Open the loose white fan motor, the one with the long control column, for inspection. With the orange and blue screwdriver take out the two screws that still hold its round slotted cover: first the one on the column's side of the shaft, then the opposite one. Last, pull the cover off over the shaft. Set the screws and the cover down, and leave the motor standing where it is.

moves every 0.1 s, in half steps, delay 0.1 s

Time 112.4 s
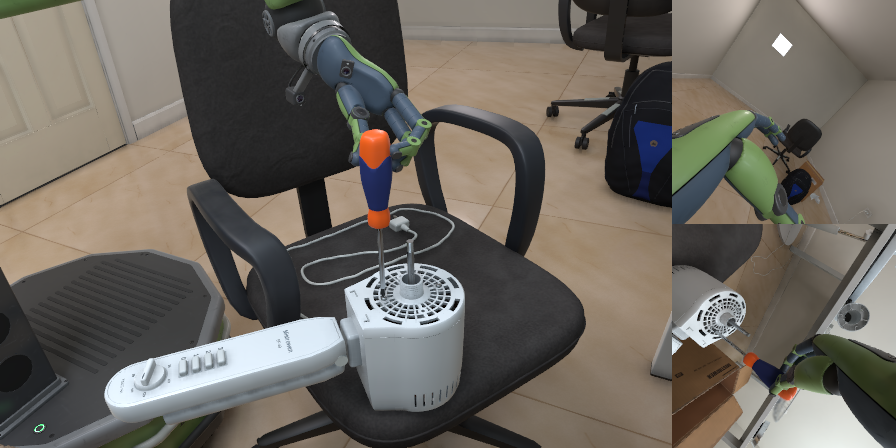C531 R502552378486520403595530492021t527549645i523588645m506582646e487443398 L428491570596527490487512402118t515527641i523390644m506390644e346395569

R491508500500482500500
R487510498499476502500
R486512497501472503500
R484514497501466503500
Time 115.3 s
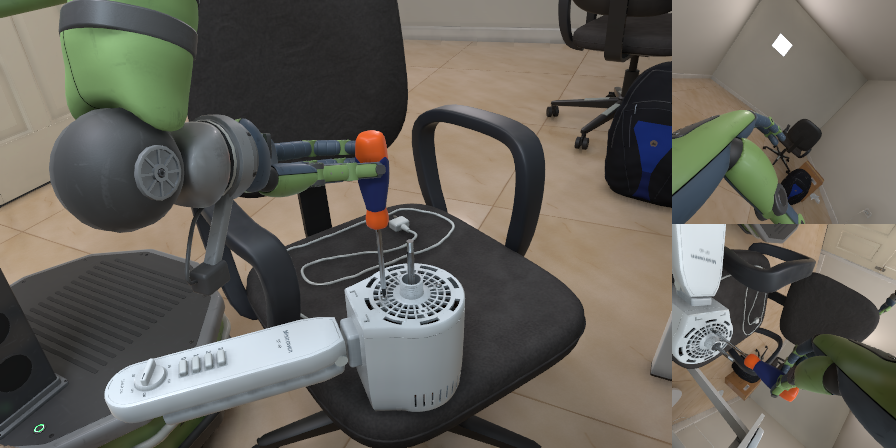C531 R507553369592519535460528587021t524549645i521588645m504583647e474455379 L427491570596527490487512402118t515527641i523390644m506390644e346395569

R499500506496512500500
R498496508494514499500
R498490508
R499484506496510500500
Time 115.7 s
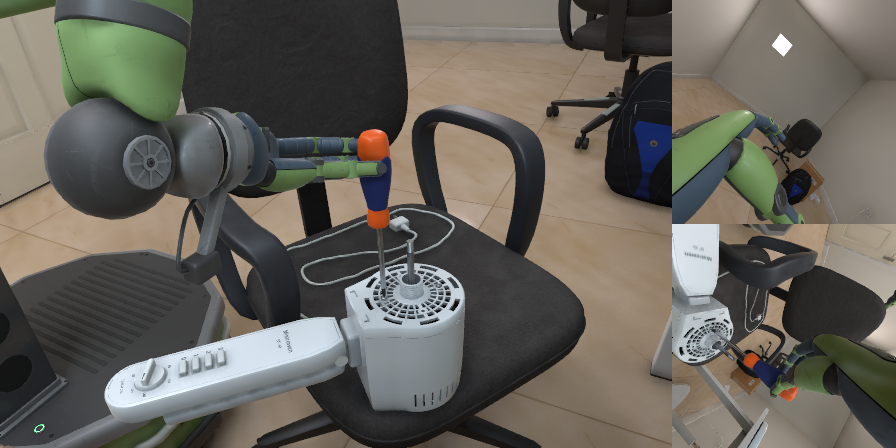C531 R507553369594520529466529590021t525549644i522588645m505583647e475453380 L428491570596527490487512402118t515527641i523390644m506390644e346395569

R494482508496530498500
R486486515499560497500
R480490523499590497500
R479496530498608499500
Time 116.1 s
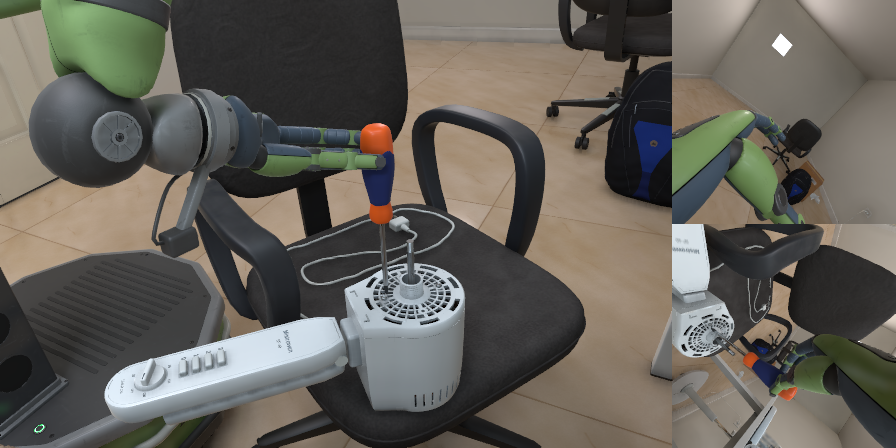C531 R507551370598519510485530594021t527549644i523588645m506583647e475447381 L428491569596527490487512402118t515527641i523390644m506390644e346395569

R482498533500612500500
R484500537501610503500
R488500534501606503500
R493498532499604502500
